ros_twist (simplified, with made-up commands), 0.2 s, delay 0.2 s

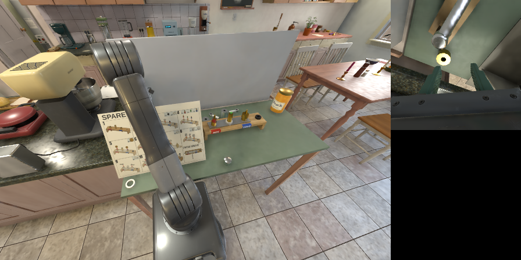R 617 165 134, -10 14 -99, -84 -55 0, 53. Base. Head -14 46. Camera -89 -18 662, 68 -17 -72, -24 -97 0

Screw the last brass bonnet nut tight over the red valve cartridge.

twist: {linear: {x: 0.014, y: 0.064, z: -0.098}, angular: {x: 0.00, y: 0.00, z: 0.00}}
gripper: {position: 0.053}
cmd_vel: {linear: {x: 0.000, y: 0.000}, angular: {z: 0.00}}
head: {pan: 0.00, tilt: 0.00}
